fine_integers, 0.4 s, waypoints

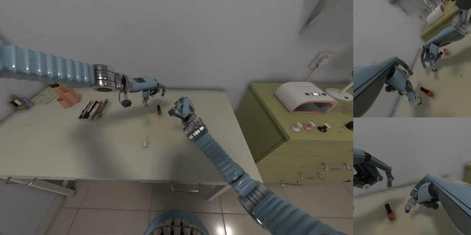R 609 27 88, 32 70 -64, 93 -35 8, 17, tips 18 61 127, 16 118 128, 7 69 83, -9 63 71, -20 61 63. L 606 122 144, 14 6 -99, -69 72 -6, 49, tips 16 -38 128, 17 -138 127, 7 -69 82, -9 -63 71, -20 -60 63. Camera 154 3 509, 67 2 -74, 3 -100 0
60919,2683,8758,-20482,-14717,-10275,1669,1755,6051,12728,1634,11846,12754,682,6895,8258,-913,6316,7148,-2027,6058,6275,60557,12229,14428,-11226,27676,25,4871,1635,-3824,12761,1659,-13784,12726,705,-6905,8152,-942,-6280,7133,-2047,-6044,6265

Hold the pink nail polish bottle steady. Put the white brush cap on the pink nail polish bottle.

57364,-4623,10316,-22701,-12384,-11175,1743,1605,5935,12675,1634,11858,12749,629,6874,8229,-926,6335,7126,-1968,6041,6279,53820,13220,12227,-7145,27039,-2,3209,1620,-4666,12756,1661,-11809,12725,682,-6873,8159,-949,-6259,7107,-1989,-6061,6259
